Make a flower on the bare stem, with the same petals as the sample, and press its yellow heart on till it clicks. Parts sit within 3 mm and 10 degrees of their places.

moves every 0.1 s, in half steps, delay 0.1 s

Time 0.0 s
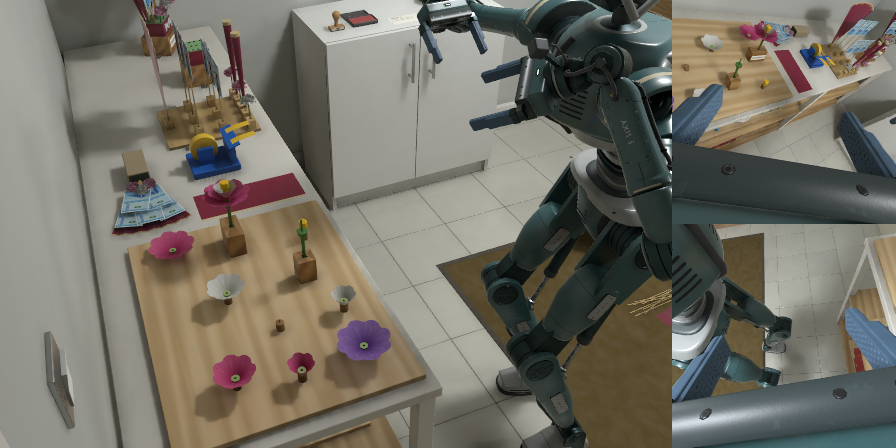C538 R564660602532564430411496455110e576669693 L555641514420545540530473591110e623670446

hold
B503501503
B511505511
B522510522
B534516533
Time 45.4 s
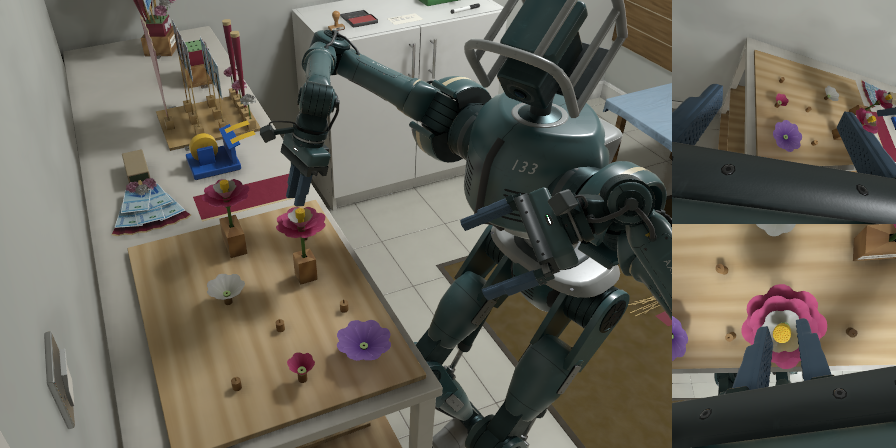C538 R470698530475596485448500586024e490657613 L542661433411545501488473595110e632691401

R464444567
R460456575
R461468571
R469482554
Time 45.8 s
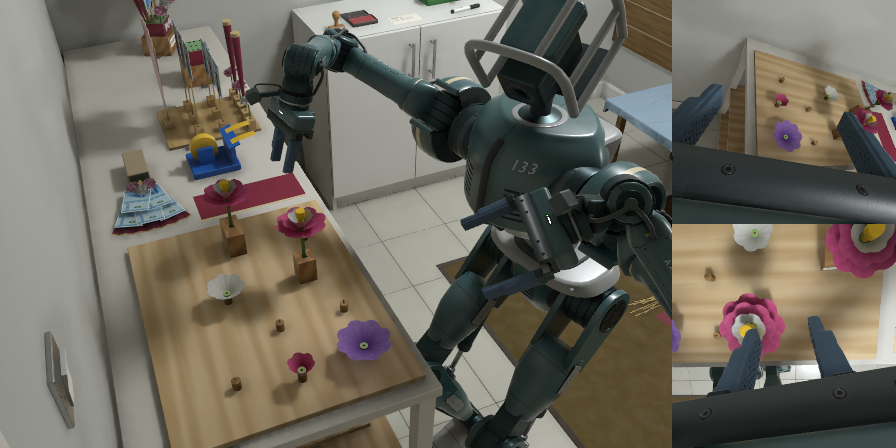C538 R462687544475596484448500585045e495661621 L542661433411545501488473595110e632691401

R480492534
R490498516
hold
R500500500
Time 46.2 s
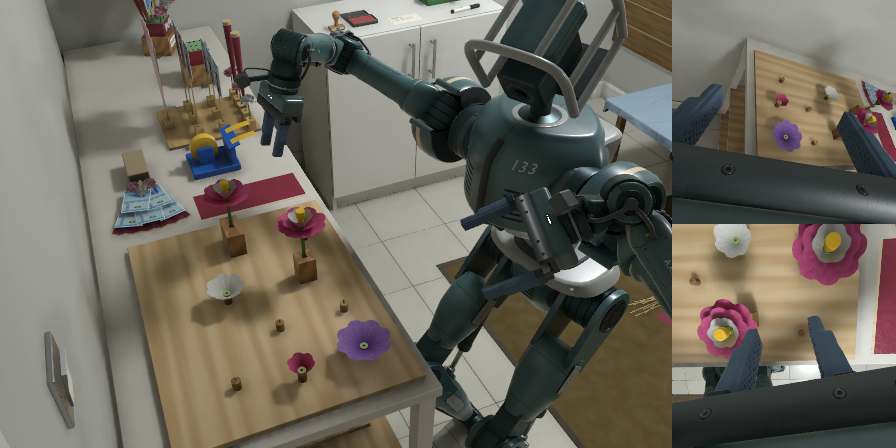C538 R458685551475596485448500585045e496663623 L542661433411545501488473595110e632691401

hold
hold
hold
hold
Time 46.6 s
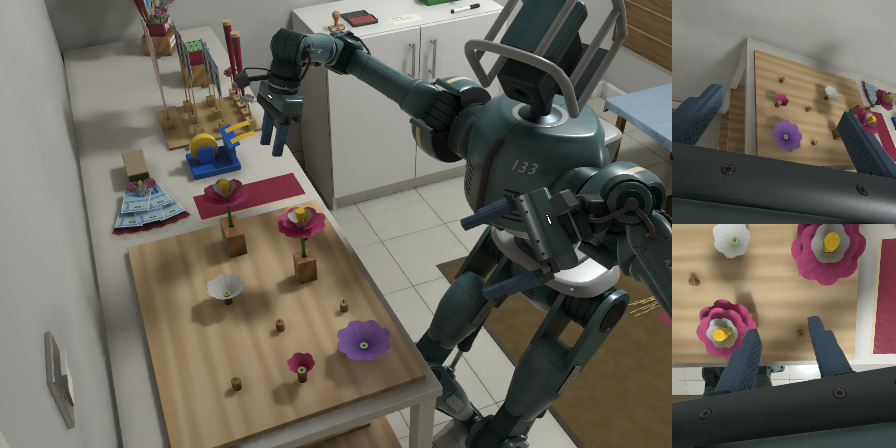C538 R458685551475596485448500586045e496663623 L542661433411545501488473595110e632691401

hold
hold
hold
hold
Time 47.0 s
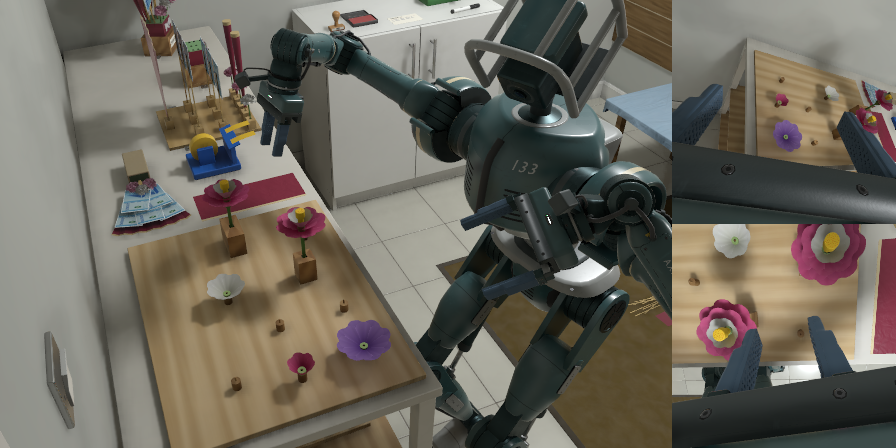C538 R458685551475596485448500586045e496663623 L542661433411545501488473595110e632691401

done
